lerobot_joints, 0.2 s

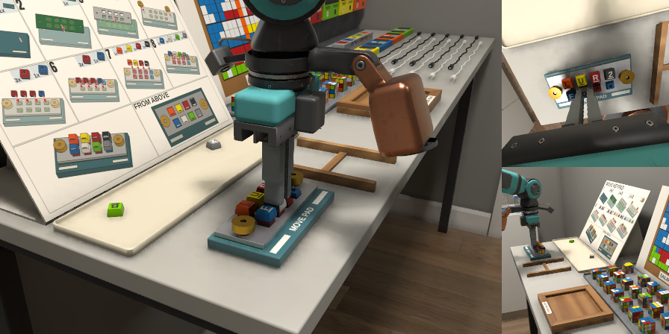R joints -56 4 108 0 69 -150, 403 507 50, 0 0 -100, 44 -90 0, 8. Camera 20 819 293, 74 -54 -40, -59 -81 -1
{"j1.pos": -56.0, "j2.pos": 3.6, "j3.pos": 107.6, "j4.pos": -0.1, "j5.pos": 68.8, "j6.pos": -150.2, "grip.pos": 7}

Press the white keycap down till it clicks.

{"j1.pos": -55.9, "j2.pos": 4.3, "j3.pos": 108.5, "j4.pos": -0.1, "j5.pos": 67.4, "j6.pos": -150.3, "grip.pos": 8}
